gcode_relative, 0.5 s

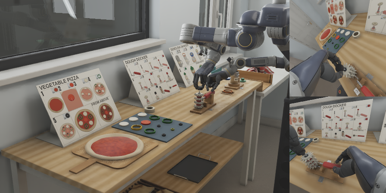R 410 -105 98, -1 67 -74, 100 2 0, 4, tips 15 33 124, 16 60 125, 6 44 74, -10 40 66, -21 39 60. L 402 39 148, 0 0 -100, -27 -96 0, 22, tips 15 -29 124, 24 -66 125, 6 -66 125, -10 -43 56, -22 -42 51. Base. Camera -492 1786 713, 56 -77 -31, -81 -59 0

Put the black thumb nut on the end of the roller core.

T1 G91 G1 X0.0 Y0.0 Z0.0 A0.0 B0.0 C0.0 S3.8
T2 G91 G1 X3.6 Y-2.3 Z-13.5 A0.0 B0.0 C0.0 S7.9
